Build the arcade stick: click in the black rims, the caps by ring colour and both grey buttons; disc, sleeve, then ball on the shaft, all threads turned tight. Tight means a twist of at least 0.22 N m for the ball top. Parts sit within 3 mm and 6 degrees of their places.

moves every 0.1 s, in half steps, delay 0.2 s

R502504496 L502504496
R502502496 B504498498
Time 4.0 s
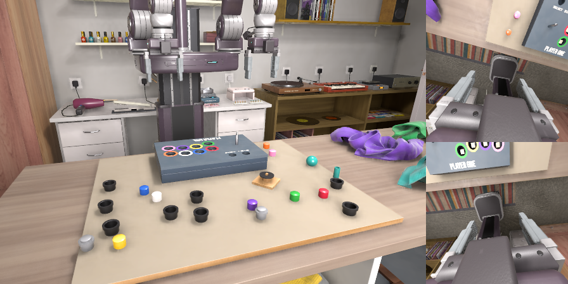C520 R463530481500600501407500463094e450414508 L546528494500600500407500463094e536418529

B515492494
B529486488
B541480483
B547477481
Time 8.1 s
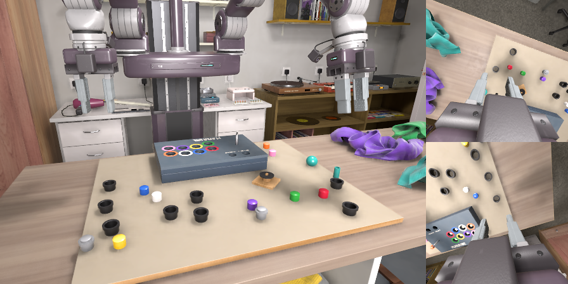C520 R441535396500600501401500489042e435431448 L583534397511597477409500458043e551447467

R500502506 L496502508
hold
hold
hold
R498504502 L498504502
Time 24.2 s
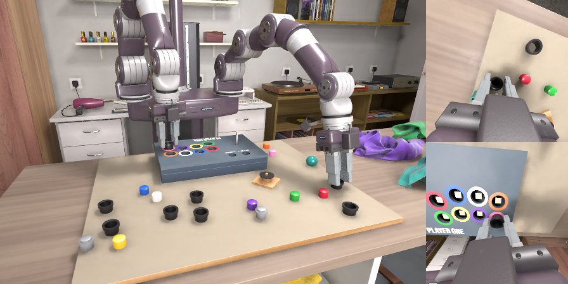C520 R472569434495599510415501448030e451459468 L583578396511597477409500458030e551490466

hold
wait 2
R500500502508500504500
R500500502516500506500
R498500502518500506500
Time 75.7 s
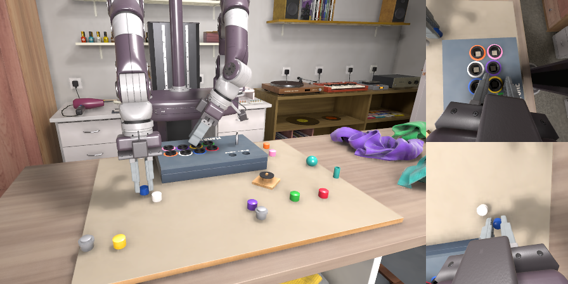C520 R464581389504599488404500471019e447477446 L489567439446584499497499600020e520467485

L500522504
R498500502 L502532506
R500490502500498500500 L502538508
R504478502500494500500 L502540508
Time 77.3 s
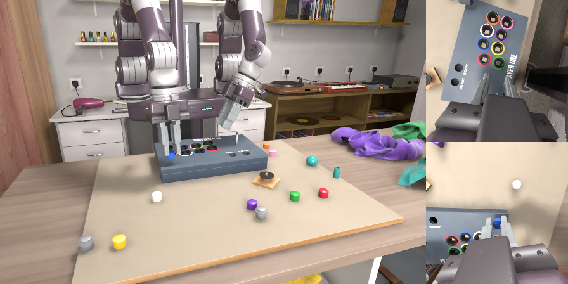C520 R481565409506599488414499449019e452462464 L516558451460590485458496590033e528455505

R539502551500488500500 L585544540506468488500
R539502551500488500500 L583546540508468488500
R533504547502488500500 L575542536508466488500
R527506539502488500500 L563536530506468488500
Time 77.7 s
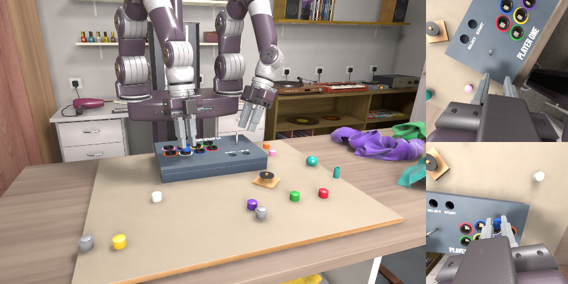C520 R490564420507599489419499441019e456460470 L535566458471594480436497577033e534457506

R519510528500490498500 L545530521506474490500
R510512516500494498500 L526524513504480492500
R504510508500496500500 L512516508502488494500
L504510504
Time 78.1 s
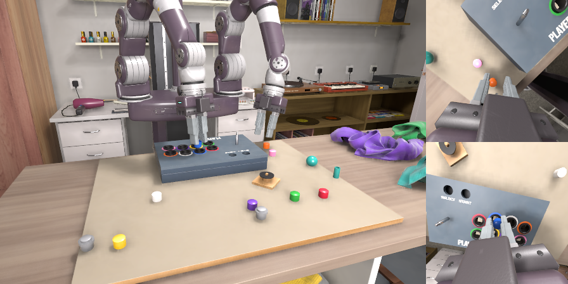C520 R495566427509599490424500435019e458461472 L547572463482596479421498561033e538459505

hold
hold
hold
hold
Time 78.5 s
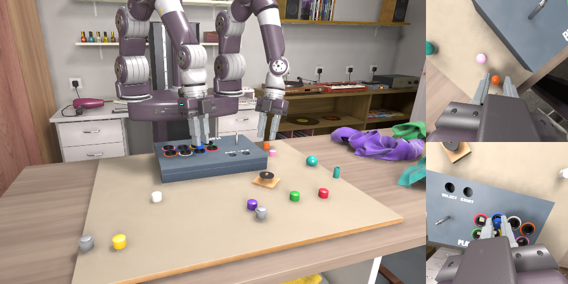C520 R496566427508599490425500434019e458461472 L548574464485597479419500558033e538459505

hold
hold
R496502502
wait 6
R500504500 L498516504
R502508500 L498530504
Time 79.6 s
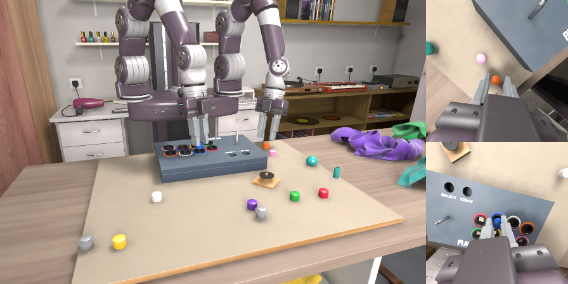C520 R495566427508599490425500434019e458461472 L548574464485597479419500558033e538459505

R502512500 L498530502
R500514502 L498520504
R498516504 L498510504
R498518504
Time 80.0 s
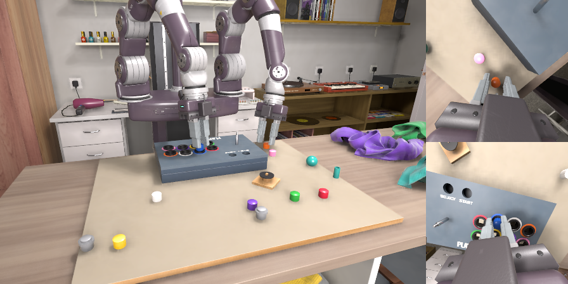C520 R496568427508599490425500434019e459462471 L548579464485597479419500558033e540463503

hold
R500508500502500500510 L500504500500500500467
R502490496500500500507
R506480492
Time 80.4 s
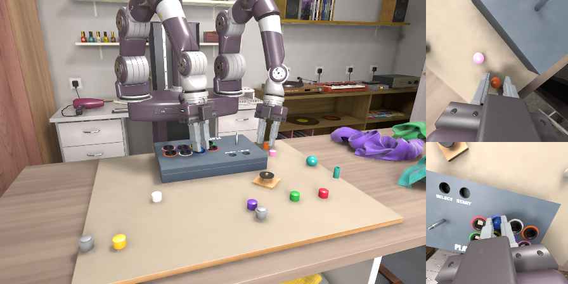C520 R496571427508599490425500434028e460463470 L548579464485597479419500558021e540463503

hold
R500498500500500500481 L498500502
R500504500 L494490500
R498508502 L488476496500498500500
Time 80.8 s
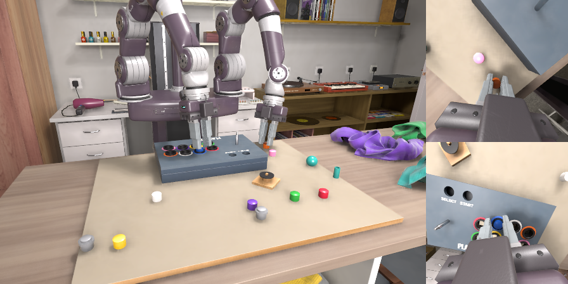C520 R497568426508599490425500434005e459462470 L548579464485597479419500558020e540463503

R496522504 L476466489500496500500
R494534506 L461462481500496500500
R494540506 L453462475500496500500
R494542506 L449462469500496502500
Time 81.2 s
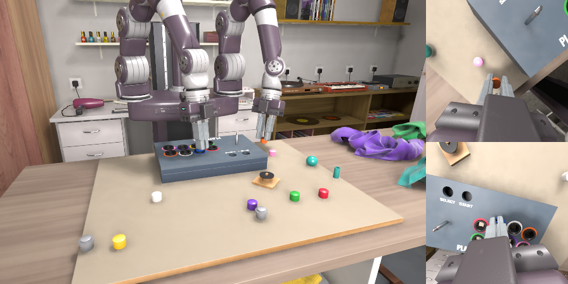C520 R497569426509599489425500434005e460463469 L543572462486597479417500556020e535457505

R496520504 L445466465500496502500
R498496500 L441470464500496502500
R494482486498504498500 L437472466500496502500
R485474470494508496500 L435474468498496502500
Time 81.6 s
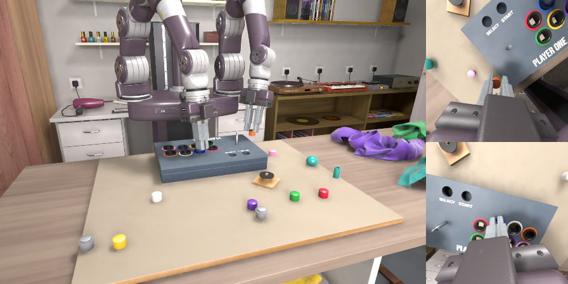C520 R497569426508599491425500434005e460463469 L532564454487597479415500553020e528453506

R475484447492512496500 L435478468498496502500
R468498423490514494528 L435482466500496502500
R463508405490516494500 L435494464500496502500
R459512399490516496500 L433502464498496500500
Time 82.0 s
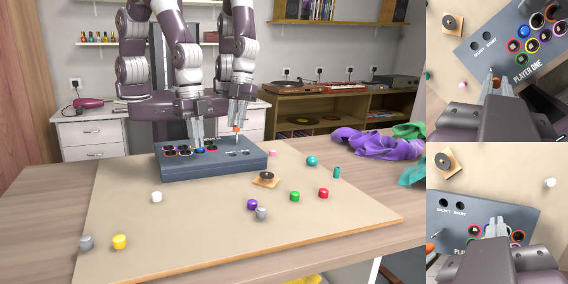C520 R492565414510598485419499441007e456463466 L518559447487597478414500551020e522451505

R457512397490516496500 L433506464498494500500
R457510397488516494500 L433510466
R457512397488518494500 L435512466500496502500
R459512397488518496500 L435512466500496502500
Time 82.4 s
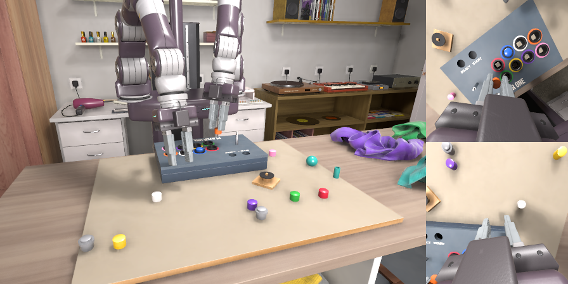C520 R483568391512597477413499451033e453469455 L503559439489597478412501547020e516453498

R459512397488516496500 L435512464500496502500
R457512397488516494500 L435512466498494502500
R457512397488516494500 L433512466
R459510399488516496500 L435510466500496500500
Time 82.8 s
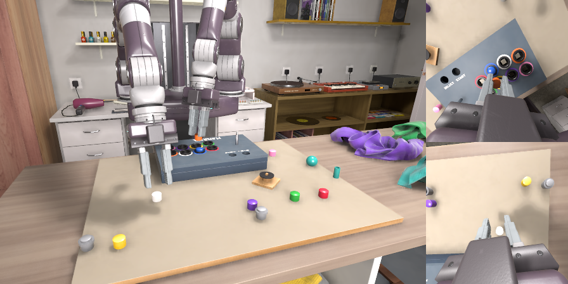C520 R474570368512594468407499463033e449479443 L489561431489597477410500544020e509457491

R466510409488516496500 L443510469500496500500
R470510425488516494500 L453512475498496502500
R479510449490514496500 L468512483498496502500
R487512468492510498500 L480512493
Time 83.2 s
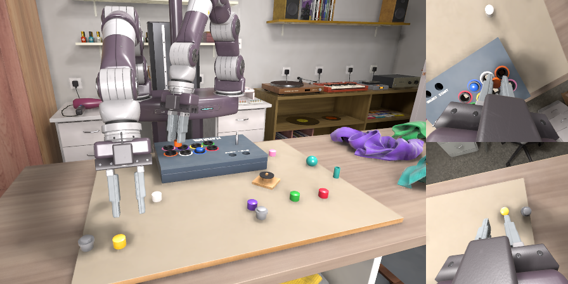C520 R466573348510591460403500474033e446492434 L477563424490597477409500541020e502462486

R494510486494506498500 L490510498
R498504496
hold
hold
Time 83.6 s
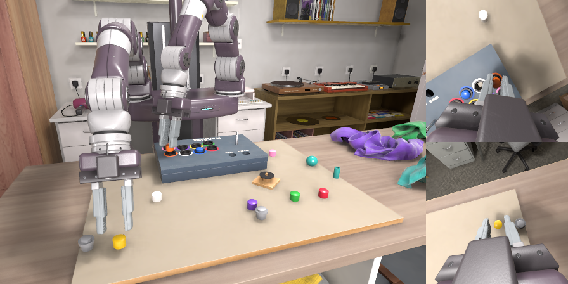C520 R464575342510590457402500479033e445496432 L474565423490597477408500540020e500464484

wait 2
R502500506
L500502502
R502500506
hold
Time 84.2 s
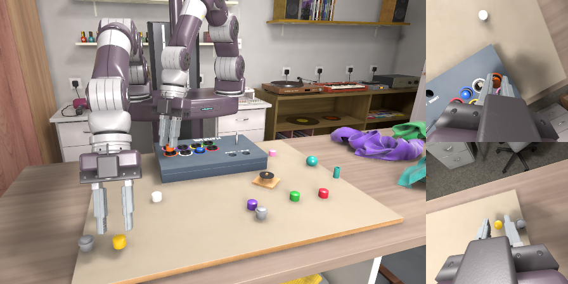C520 R464575343510589456402500479033e445496432 L474565423490597477408500540020e500464484

hold
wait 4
R500516504 L502504504
R500532504 L504506504
R500532502 L504510502
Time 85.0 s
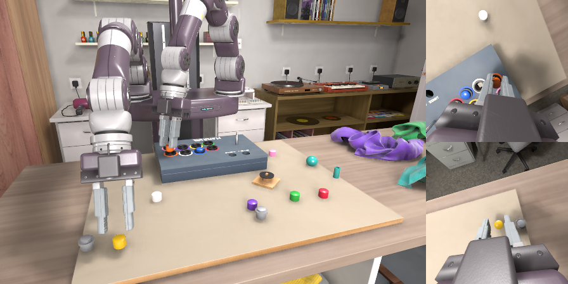C520 R464575343510589456402500479033e445497432 L474565423490597476408500540020e500464484

R500520502 L502512502
R500510504 L500514504
L500516504
L500514502
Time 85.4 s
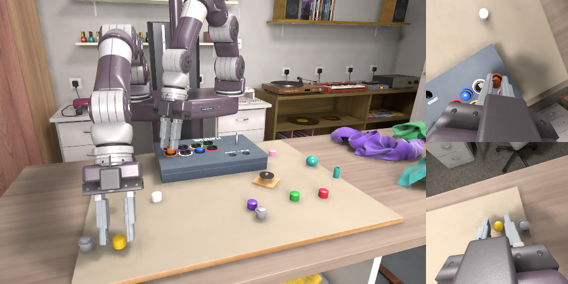C520 R464581343510590457402500479033e445500431 L474567422490597477408500540020e500465483

R500500504500500500467 L500504502500498500510
L498490500500498500506
L498482498
L498486498
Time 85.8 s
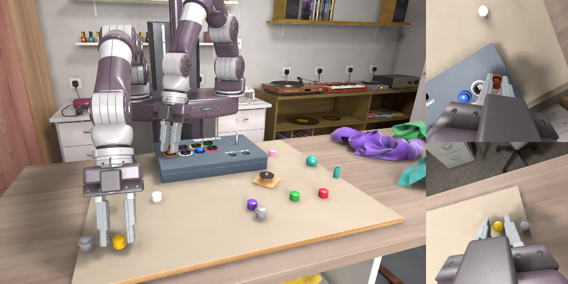C520 R464581343510590457402500479021e445500431 L474568422490597477408500539020e499465483

R500500504500498500500 L498494498498502500490
R500488508500494500500 L500504500500502500490
R502474516500488500500 L500510502500500500490
R509472536500482500500 L502524506
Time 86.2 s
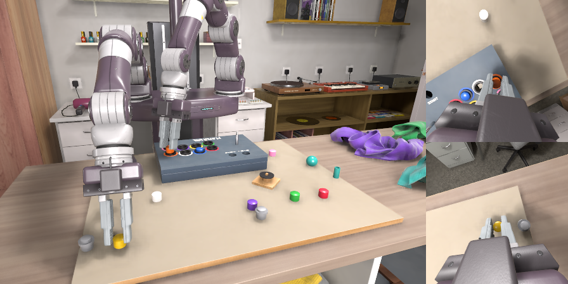C520 R464580343510590457402500478020e445499431 L474566422490597477408500540020e500465483

R515480556500476500500 L502542508
R520486566500474500500 L504552510
R522490569502472500500 L504556510
R522490569502472500500 L502532508
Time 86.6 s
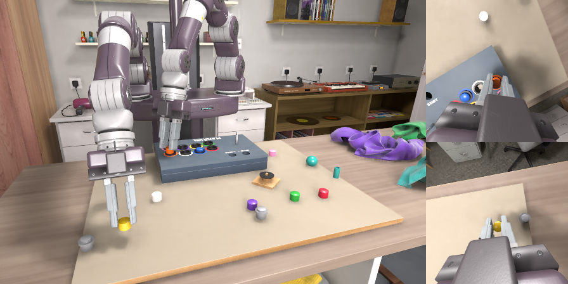C520 R467574352516589458407500464020e444488437 L474566422489596474408500540020e500465483

R522490569502472500500 L502506500
R524486573502472500500 L514490494504496498500
R524482577502472500500 L534482487498490500500
R524480579502472500500 L562488482496484500500
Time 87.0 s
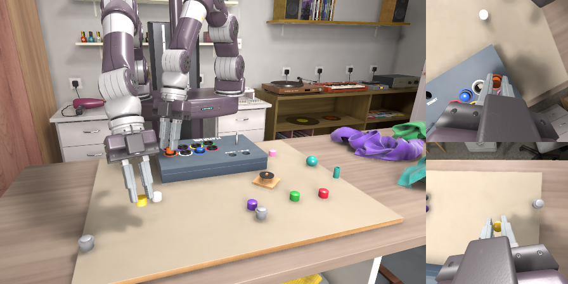C520 R472572367525589462416500445020e444478446 L474566422490597477408500540020e500465483

R524484577502472500500 L583500474496480500513
R524486575502472500500 L597508467496480500500
R522488575502472500500 L605510463496478498500
R522488577502474500500 L607510463496478498500
